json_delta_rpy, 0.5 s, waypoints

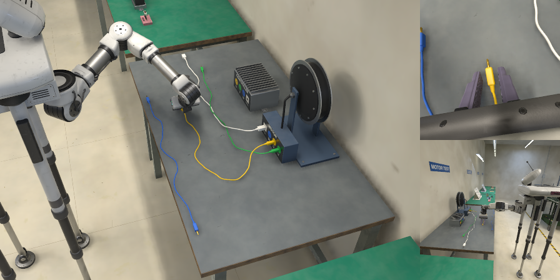R 703 52 18, 5 64 -77, 100 -8 0, 27. Base. Camera 249 -1372 1222, 27 67 -69, 92 -38 -1

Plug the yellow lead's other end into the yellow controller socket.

{"arm": {"position": {"x": -0.3, "y": 0.2, "z": 0.0}, "grip": 0.00}, "base": {"forward": 0.1, "left": 0.0, "turn_left": 0.0}}
